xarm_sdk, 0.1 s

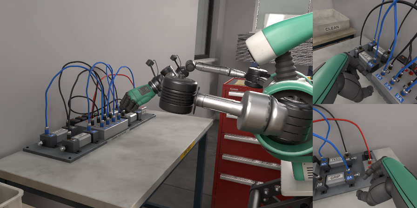R 692 -334 156, 26 55 -79, 86 -50 -6, 15, tips 15 25 125, 15 68 125, 6 43 74, -10 40 66, -21 39 59. L 675 22 150, 59 -20 -78, -34 -94 -2, 15, tips 15 -26 125, 15 -68 125, 7 -44 74, -10 -40 66, -22 -39 59. Base. Camera 132 986 413, 38 -90 -21, -92 -40 5
right.set_servo_cartesian([691.8, -334.1, 156.1, -175.7, -37.4, 57.3])
right.set_gripper_position(137)
right.move_thumb(14.8, 25.3, 124.8)
right.move_index(15.3, 68.3, 125.5)
right.move_middle(6.3, 43.3, 73.9)
right.move_ring(-9.9, 40.2, 66.1)
right.move_little(-21.4, 39.3, 59.5)
left.set_servo_cartesian([675.3, 22.2, 150.0, -178.7, -38.6, -20.4])
left.set_gripper_position(135)
left.move_thumb(15.1, -25.5, 124.5)
left.move_index(14.8, -67.7, 125.5)
left.move_middle(6.5, -43.8, 74.0)
left.move_ring(-10.0, -40.5, 65.9)
left.move_little(-21.6, -39.2, 59.2)
base.move(0.0, 0.0, 0.0)

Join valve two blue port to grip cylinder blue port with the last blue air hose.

right.set_servo_cartesian([644.0, -352.1, 168.6, -175.1, -37.2, 57.3])
right.set_gripper_position(139)
right.move_thumb(15.1, 24.9, 124.9)
right.move_index(15.5, 68.7, 125.6)
right.move_middle(6.7, 43.0, 73.7)
right.move_ring(-10.0, 40.1, 65.6)
right.move_little(-21.3, 39.3, 58.8)
left.set_servo_cartesian([636.5, 39.1, 161.5, -178.8, -38.1, -20.2])
left.set_gripper_position(134)
left.move_thumb(15.0, -25.6, 124.5)
left.move_index(14.6, -67.6, 125.5)
left.move_middle(5.7, -43.9, 73.8)
left.move_ring(-10.1, -40.0, 65.2)
left.move_little(-21.4, -39.1, 59.1)
